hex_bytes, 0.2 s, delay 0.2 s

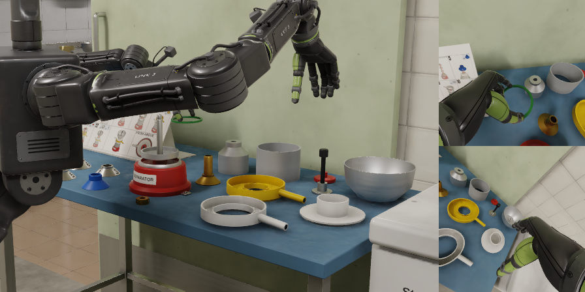R 196 217 1472, -1 100 -1, 55 1 84, 96, tips 15 -12 123, 21 106 124, 4 106 125, -13 107 122, -28 104 102. L -95 346 1936, 44 88 -17, -38 1 -93, 47, tips 15 -5 125, 15 -89 127, 6 -45 63, -10 -43 56, -22 -42 51. Base. Camera 524, 0 22 98, 100 -1 0

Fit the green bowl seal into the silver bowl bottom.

800800800800800800000800800800800800800800800800800800800800800800932A266F76A17FDA98ABF800800800800800800800800800800800800800800800800800800
